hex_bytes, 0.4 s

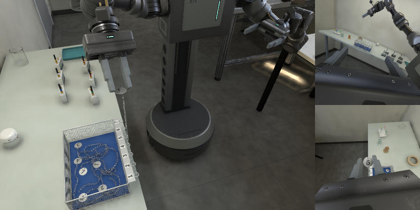R -86 322 404, 26 68 -69, -89 -11 -45, 29. L 414 429 851, -84 7 -54, -55 -10 83, 110. Camera 1534, 0 69 72, 100 0 0

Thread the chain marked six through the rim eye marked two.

7A27EE84E800800800C4F800800800800800800000
